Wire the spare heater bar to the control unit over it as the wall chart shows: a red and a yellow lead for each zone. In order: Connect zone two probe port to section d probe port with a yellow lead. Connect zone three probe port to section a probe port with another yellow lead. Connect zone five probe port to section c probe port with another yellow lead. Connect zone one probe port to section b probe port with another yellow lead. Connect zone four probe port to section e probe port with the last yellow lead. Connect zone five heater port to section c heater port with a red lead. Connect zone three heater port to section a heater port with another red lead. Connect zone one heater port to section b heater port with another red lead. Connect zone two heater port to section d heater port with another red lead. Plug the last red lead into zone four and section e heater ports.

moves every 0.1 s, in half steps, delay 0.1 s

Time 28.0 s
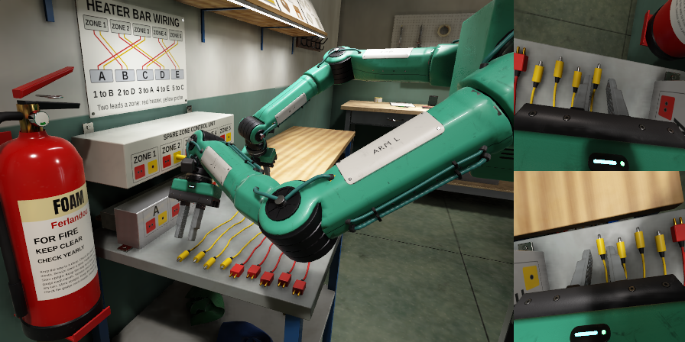C517 R508596534519586547592500462022e570498542 L463596421482586453407500536023e520555366

R502500500 L502502498
R506514505498498500500 L501516492
R509528511 L501532488502502502500
R509532511 L501536488
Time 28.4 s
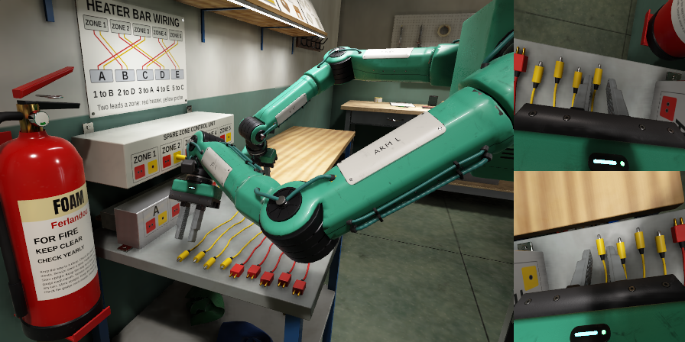C517 R509598535519587546593500462022e570500543 L463599420482587453407500537023e521557364

R507530507 L499528492
R504522502 L499522494
R502516502 L500516496
R504508500 L502508498
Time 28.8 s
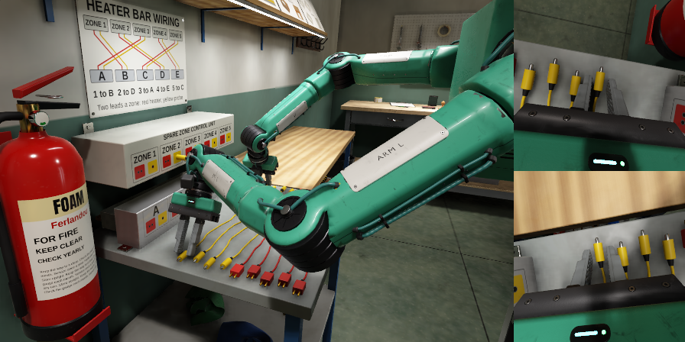C517 R510604536519587546593500463022e570503542 L463605419481587454407499537023e522558364

R504504500 L502502498
hold
hold
R502500500500500500477 L502502498500500498478
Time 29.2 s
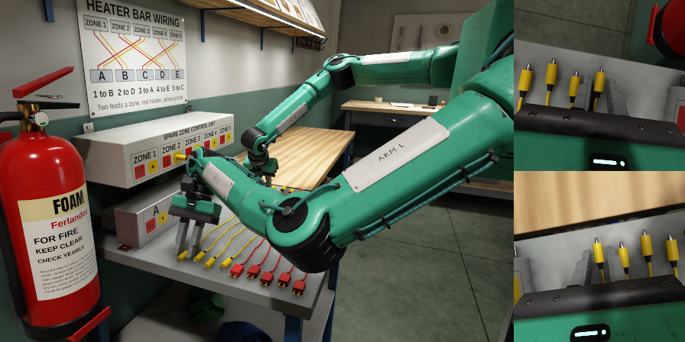C517 R510605536519587546593500463023e570504542 L463605418481587454407499537022e522559364

hold
hold
hold
hold
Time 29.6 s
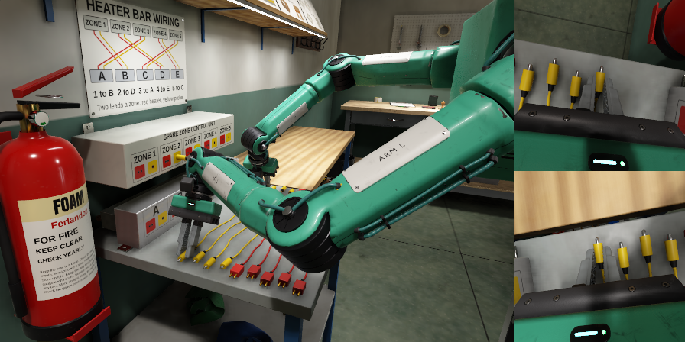C517 R510605536519587546593500463012e570504542 L463606418481587454407500537012e522559364

hold
R496484498500492500500 L498492502500508502500
R490466497500482500500 L498480504500518502500
R487448493500474500500 L497466506500528500500
R483438488500466500500 L497458508500534500500
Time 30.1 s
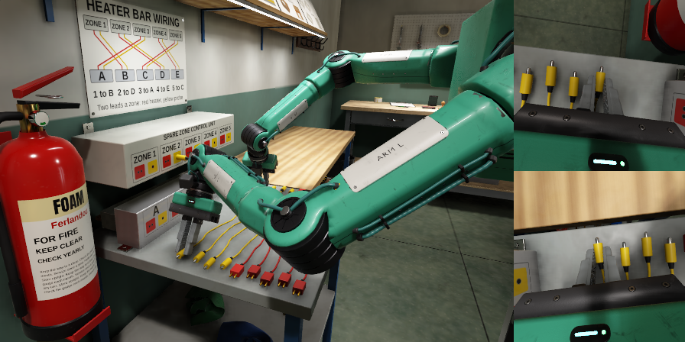C517 R508599536513587548597500474012e571499544 L462602419475587457413500549012e521558361

R479436484500464500500 L497456510500536500500e484476478
R478440482500464500500 L497456510500536500500
R476442478500464500500 L497458512500536500500
R476444474500464500500 L497460514500536500500
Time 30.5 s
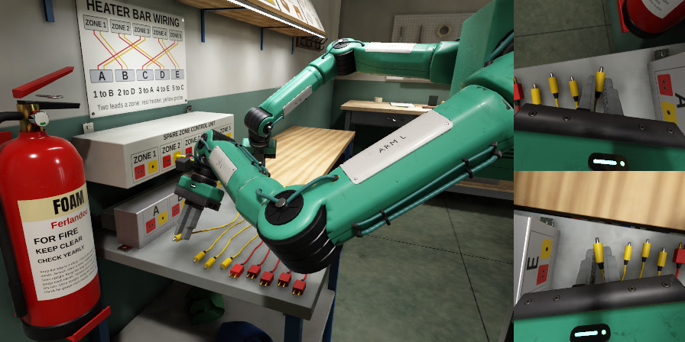C517 R503586532499587550600500502012e573489545 L461593422464587465430500571012e518553356

R475446470500464500500 L499458514500536500500
R473448465500464500500 L499456514500536500500
R471452461500464502500 L500458518500536500500
R470456457500464502500 L500462520500536500500e487476487
